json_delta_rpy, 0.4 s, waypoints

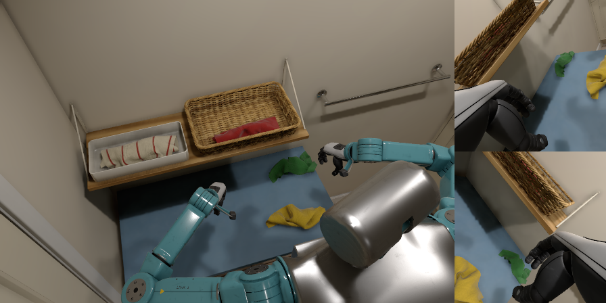R 420 -152 390, 0 0 -100, 97 25 0, 44, tips 15 17 124, 21 76 125, 4 76 125. L 411 251 340, 0 0 -100, -90 44 0, 44, tips 15 -18 124, 21 -76 125, 4 -76 125. Base. Camera -164 346 1386, 60 -14 -79, -27 -96 -3

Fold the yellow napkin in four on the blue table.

{"right": {"position": {"x": 0.6, "y": 0.1, "z": -96.6}, "rotation": {"roll": 0.0, "pitch": -0.1, "yaw": 0.0}, "thumb": {"thumb_x": 0.0, "thumb_y": 0.1, "thumb_z": 0.0}, "index": {"index_x": 0.0, "index_y": 0.2, "index_z": 0.0}, "middle": {"middle_x": 0.0, "middle_y": -0.1, "middle_z": 0.0}}, "left": {"position": {"x": 0.7, "y": -0.2, "z": -96.5}, "grip": 0.46, "thumb": {"thumb_x": 0.1, "thumb_y": 0.3, "thumb_z": 0.0}, "index": {"index_x": 0.0, "index_y": 0.3, "index_z": 0.0}, "middle": {"middle_x": 0.0, "middle_y": 0.3, "middle_z": 0.0}}, "base": {"forward": 0.3, "left": 0.2, "turn_left": 0.0}}
